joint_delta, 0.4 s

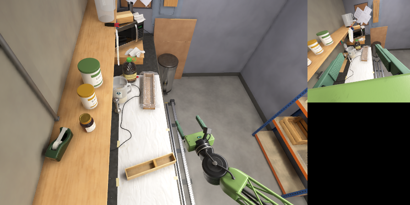R joints -16 -6 114 -99 28 -78, 699 68 769, 96 -21 -20, -20 -98 9, 91. Torso joints 755. Base. Camera 433 443 1443, 50 -33 -80, -46 -88 8

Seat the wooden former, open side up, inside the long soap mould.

R501534548555470492489
